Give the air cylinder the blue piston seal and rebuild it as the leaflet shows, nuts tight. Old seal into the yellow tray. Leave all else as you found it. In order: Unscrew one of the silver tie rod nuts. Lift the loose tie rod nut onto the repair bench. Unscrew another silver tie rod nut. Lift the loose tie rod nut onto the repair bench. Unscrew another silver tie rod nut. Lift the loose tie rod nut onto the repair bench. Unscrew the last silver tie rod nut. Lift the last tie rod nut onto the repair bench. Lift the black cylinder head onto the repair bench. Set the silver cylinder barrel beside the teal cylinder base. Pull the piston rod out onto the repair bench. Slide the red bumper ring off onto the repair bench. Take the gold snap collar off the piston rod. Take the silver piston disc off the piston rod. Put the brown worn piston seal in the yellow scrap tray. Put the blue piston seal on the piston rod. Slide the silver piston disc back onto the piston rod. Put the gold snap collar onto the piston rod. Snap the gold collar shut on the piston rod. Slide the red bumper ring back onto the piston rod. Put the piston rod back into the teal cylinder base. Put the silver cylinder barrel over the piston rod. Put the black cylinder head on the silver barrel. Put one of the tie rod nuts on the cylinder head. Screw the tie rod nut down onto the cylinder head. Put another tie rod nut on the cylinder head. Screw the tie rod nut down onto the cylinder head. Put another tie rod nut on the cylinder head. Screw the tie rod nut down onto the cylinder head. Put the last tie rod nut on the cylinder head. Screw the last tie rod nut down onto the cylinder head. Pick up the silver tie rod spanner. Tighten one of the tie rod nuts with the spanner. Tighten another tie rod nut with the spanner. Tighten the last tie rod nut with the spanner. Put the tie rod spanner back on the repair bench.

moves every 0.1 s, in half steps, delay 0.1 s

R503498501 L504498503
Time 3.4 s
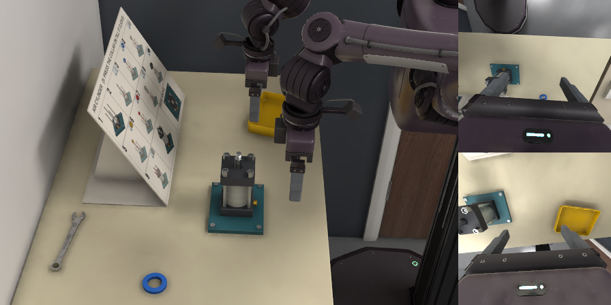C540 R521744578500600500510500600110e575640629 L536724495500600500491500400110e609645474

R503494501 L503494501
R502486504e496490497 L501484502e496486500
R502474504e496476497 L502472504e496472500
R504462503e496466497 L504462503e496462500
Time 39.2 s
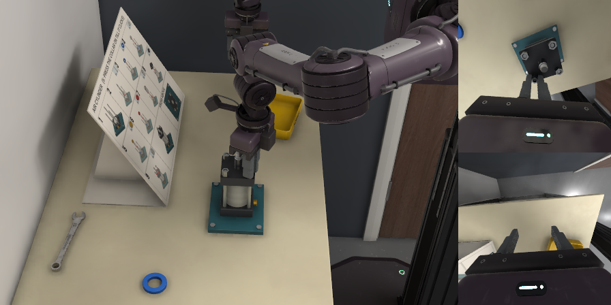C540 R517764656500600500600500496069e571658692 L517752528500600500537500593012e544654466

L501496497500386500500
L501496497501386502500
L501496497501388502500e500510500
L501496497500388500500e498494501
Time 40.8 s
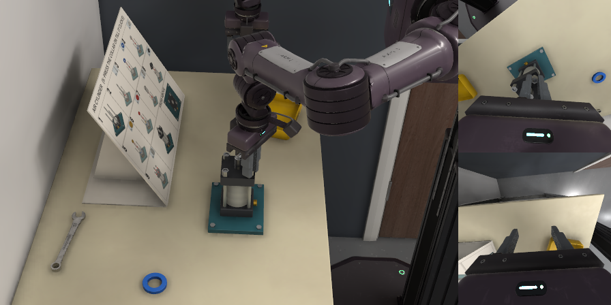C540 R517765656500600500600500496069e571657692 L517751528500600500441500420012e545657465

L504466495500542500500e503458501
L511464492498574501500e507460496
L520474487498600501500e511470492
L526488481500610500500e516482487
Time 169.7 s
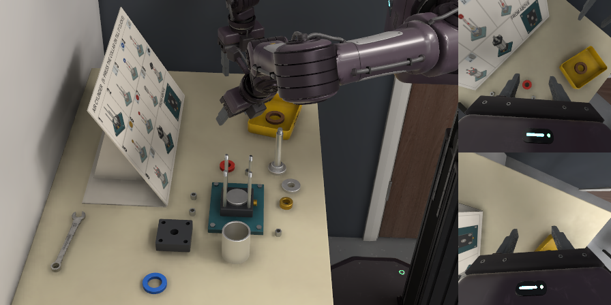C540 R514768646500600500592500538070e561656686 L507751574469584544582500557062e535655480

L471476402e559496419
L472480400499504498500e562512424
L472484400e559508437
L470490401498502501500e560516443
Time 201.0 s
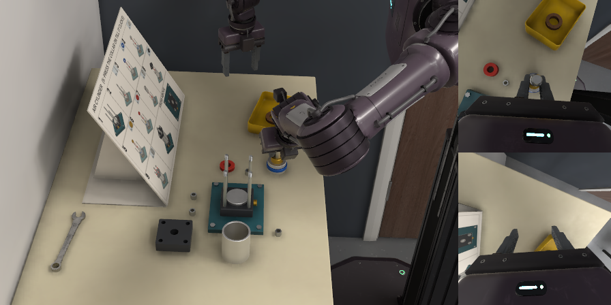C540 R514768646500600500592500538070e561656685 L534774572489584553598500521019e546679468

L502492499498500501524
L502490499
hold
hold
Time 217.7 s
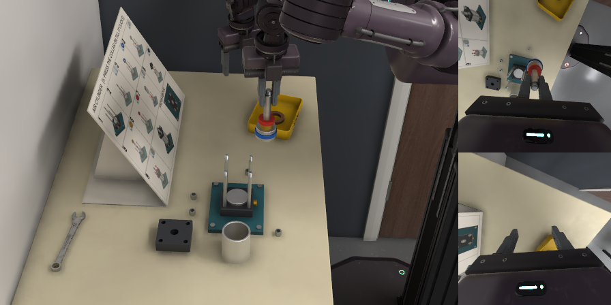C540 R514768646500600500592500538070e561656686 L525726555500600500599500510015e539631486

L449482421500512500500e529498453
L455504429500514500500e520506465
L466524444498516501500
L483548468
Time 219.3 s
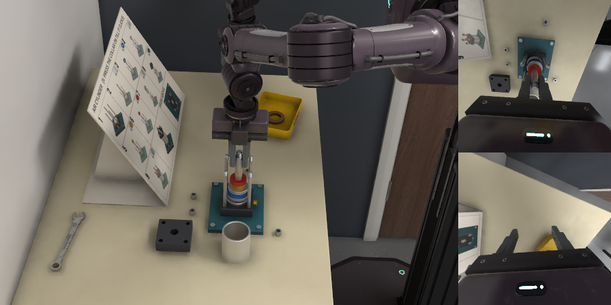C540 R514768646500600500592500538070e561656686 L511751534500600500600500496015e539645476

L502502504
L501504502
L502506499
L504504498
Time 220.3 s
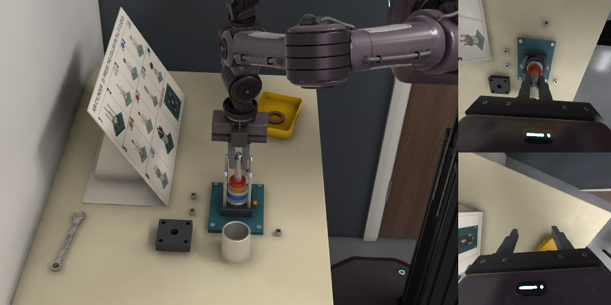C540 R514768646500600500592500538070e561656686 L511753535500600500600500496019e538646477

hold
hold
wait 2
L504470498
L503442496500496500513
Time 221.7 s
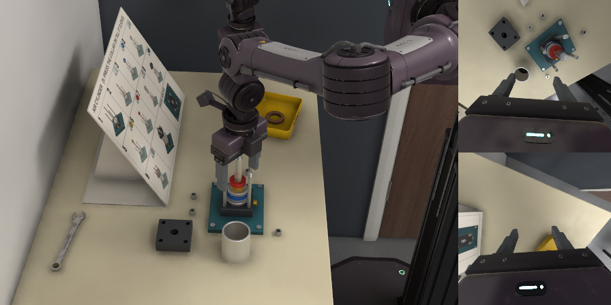C540 R514768646500600500592500538070e561656686 L510746514500600500563500577080e552648459

L499568451500424500500
L502570470500434500500
L501544486498460501500
hold
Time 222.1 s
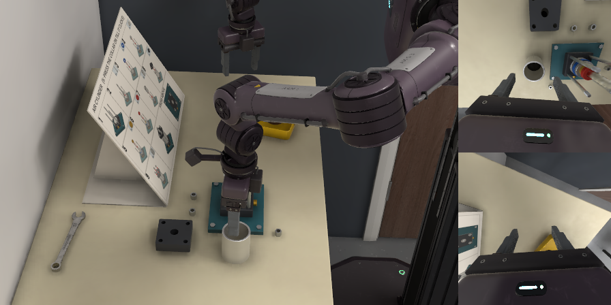C540 R514767646500600500592500538070e561656686 L510761502500600501510499599080e555655455

hold
L504496503500500500500
L503498501
L503502501
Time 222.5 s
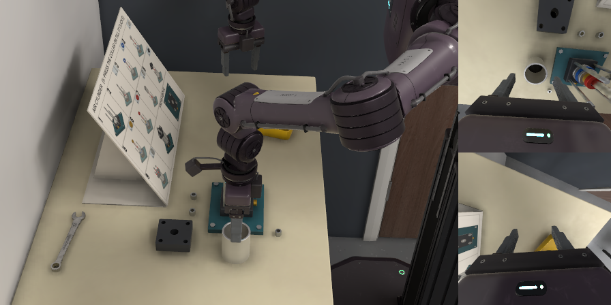C540 R514768646500600500592500538070e561656686 L510762502500600500504500600080e555656455

L501518502
L502536504
Re496502497 L502542504e489530508
L503540501
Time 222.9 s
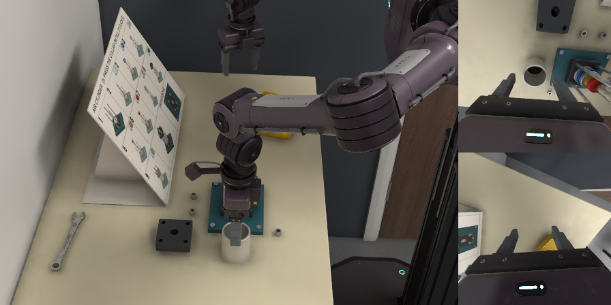C540 R514768646500600500592500538070e561656686 L510767502500600500504500600080e554658457

L503524501
hold
hold
L504498500500500500460
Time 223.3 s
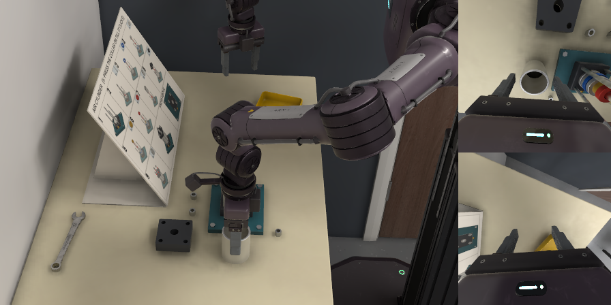C540 R514767646500600500592500538070e561656686 L510773502500600500504500600080e553662457

L502498499500500500460
L502498499500500500460
hold
hold
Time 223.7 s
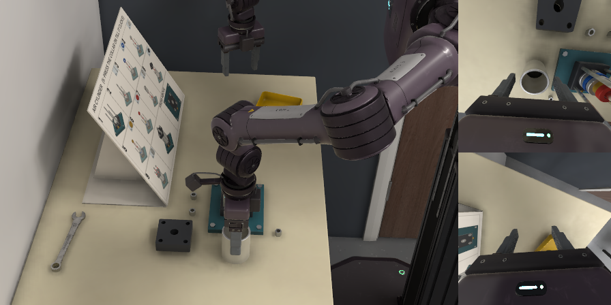C540 R514768646500600500592500538070e561656686 L510772502500600500504500600076e553662457

L503498501500500500460
L503498501500500500460
L503498501500500500490
L503498501500500500490
L502498499501500502490
hold
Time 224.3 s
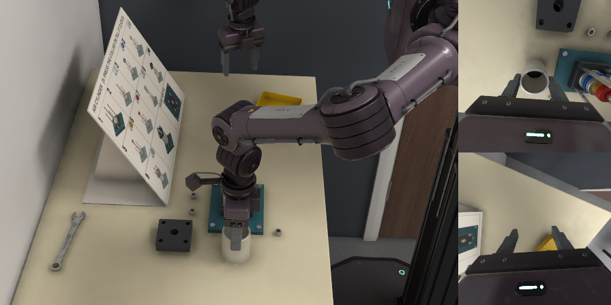C540 R514768646500600500592500538070e561656686 L510772502500600500504500600057e553662457

L502498499500500500500
hold
hold
hold
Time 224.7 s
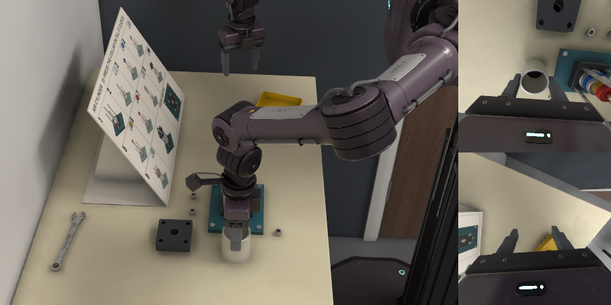C540 R514768646500600500592500538070e561656686 L510772502500600500504500600057e553662457

hold
L503498501
L504498503
hold
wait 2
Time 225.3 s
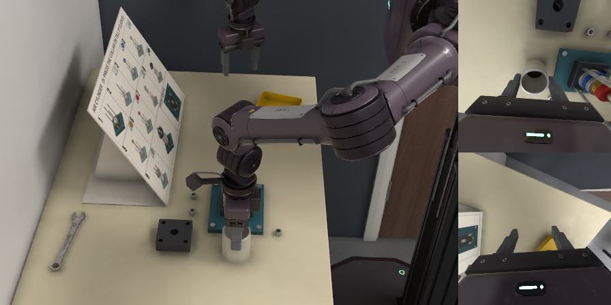C540 R514768646500600500592500538070e561656686 L510772503500600500504500600057e553662457

L501470502
L501438502
L502410508
L504396516
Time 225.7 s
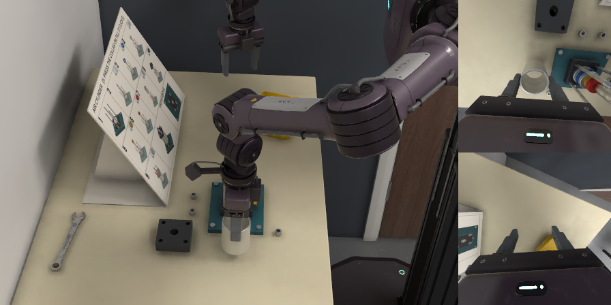C540 R513768646500600500592500538070e561656686 L510764503500600500504500600057e555660456

L503392528
L504396538e490450515
L503404553e477430530
L503412566e471426543
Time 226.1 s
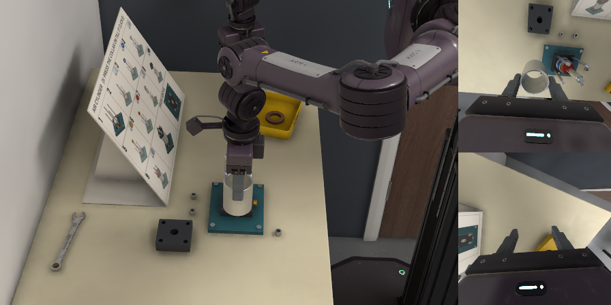C540 R514767646500600500592500538070e561656686 L510741510499600500504500600057e556651455

L504424580e466430554
L506440588e462444561
L506474585e458472561
L504506572
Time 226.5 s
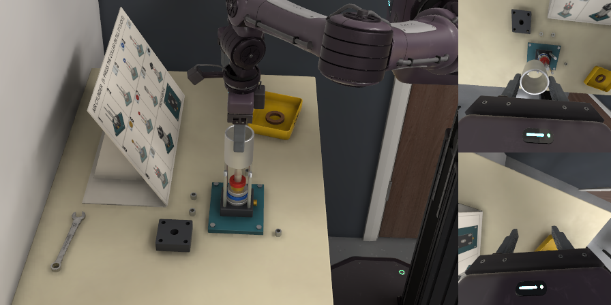C540 R514768646500600500592500538070e561656686 L510726528499600500504500600057e550636466

L502532542
L501548511
L503558496
L503560496
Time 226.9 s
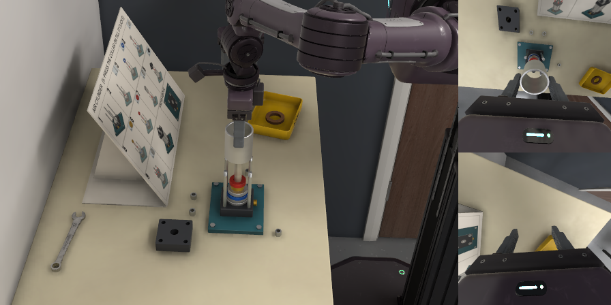C540 R513768646500600500592500538070e561656686 L511735536500600500504500600057e543638474

L504560498
L502560499
L502556499
L502550499
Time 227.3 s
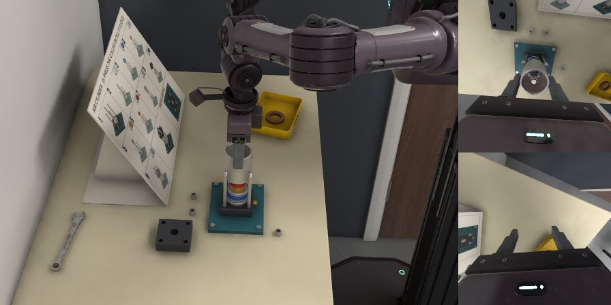C540 R514768646500600500592500538070e561656686 L510748535500600500504500600057e540645475

L502530499
hold
L504498498
hold
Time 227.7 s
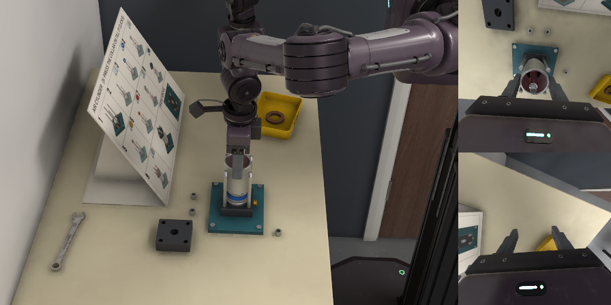C540 R514768646500600500592500538070e561656686 L510754536500600500504500600057e538649476

hold
hold
L503504496
L503510496
L503516496
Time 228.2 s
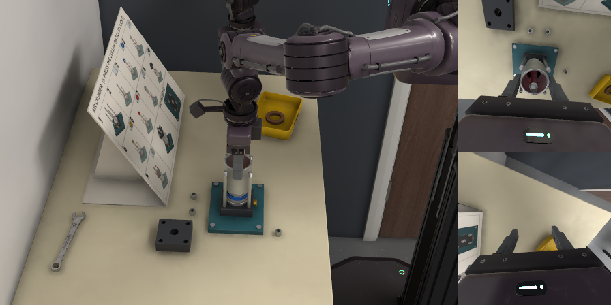C540 R514768646500600500592500538070e561656686 L511755535500600500504500600057e538649476

L504520498
L502524499
L502526499
L502522499
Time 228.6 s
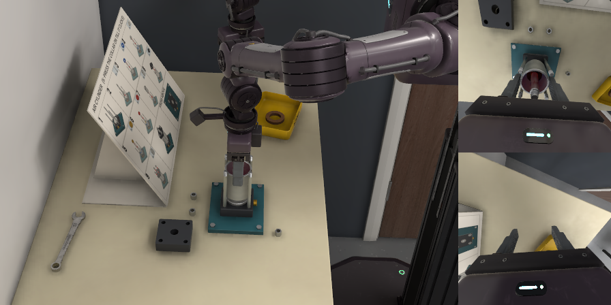C540 R514768646500600500592500538070e561656686 L511759535500600500504500600057e537652477

L502516499
L502508499
hold
hold
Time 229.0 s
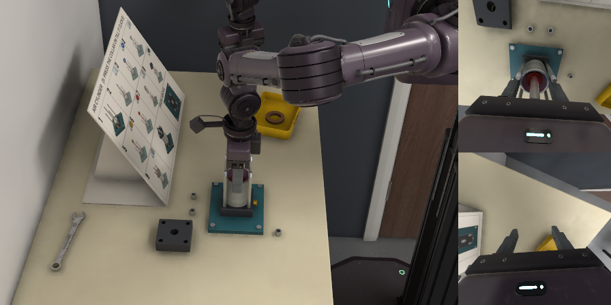C540 R514768646500600500592500538070e561656686 L511763535500600500504500600057e537654478

L504500498500500500523
hold
hold
hold
L502498499
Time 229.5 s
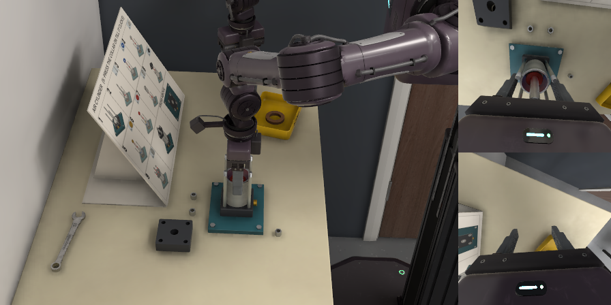C540 R514768646500600500592500538070e561656686 L511764535500600500504500600077e537654478

hold
hold
hold
L502468499
L501434497500500500503
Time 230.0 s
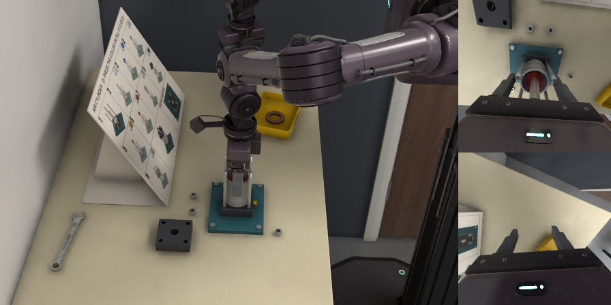C540 R514768646500600500592500538070e561656686 L511763535500600500504500600080e537654478

L494416494
L484418486500500500507
L458448468
L434484451500500500505e503488501
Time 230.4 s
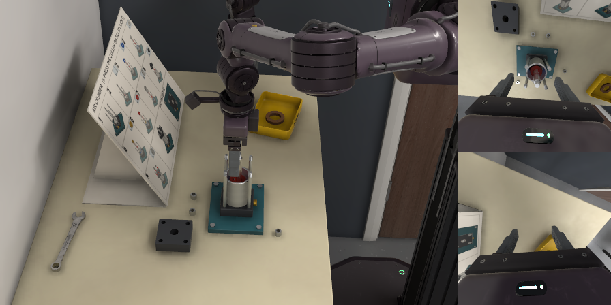C540 R514767646500600500592500538070e561656686 L507746533499600500505500600087e540646474

L423512444
L425528445
L433544450
L439554453
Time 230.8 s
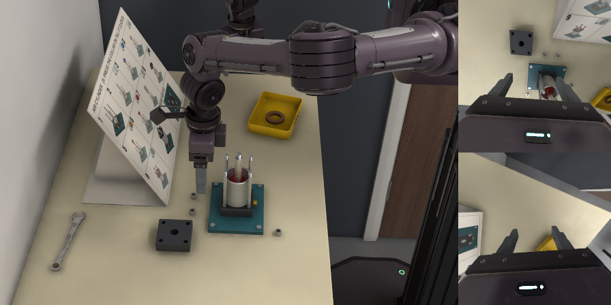C540 R513768646500600500592500538070e561656686 L491750521500600500504500600091e540646474

L445564461
L455574467e477560530
L472578477
L485576488
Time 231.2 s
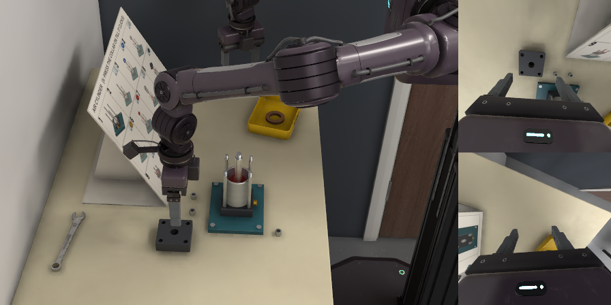C540 R514767646500600500592500538070e561656686 L479765513500600500504500600091e536656479

L495546496
hold
hold
hold
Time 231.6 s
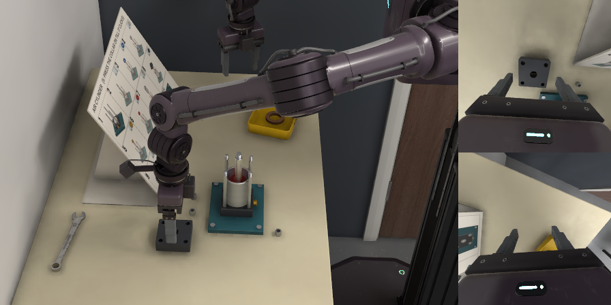C540 R514768646500600500592500538070e561656686 L477773512500600500504500600091e534663482

L503520496
L502540495
L503546496
L502540499
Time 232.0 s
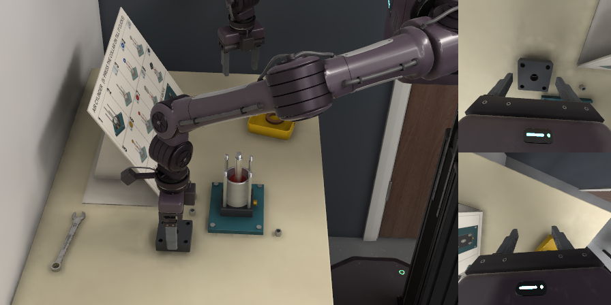C540 R514768646500600500592500538070e561656686 L477779511500600500504500600091e534665483

L504524498
L504506498
hold
L504498498500500500460
